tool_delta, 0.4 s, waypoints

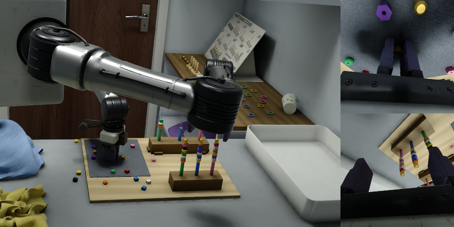R 176 584 1272, 0 100 0, -93 0 37, 94. L -110 804 1470, 0 100 0, 29 0 96, 15. Base. Camera 831, 4 39 92, 99 -11 0

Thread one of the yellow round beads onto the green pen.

L492509470500500503495 B500500500
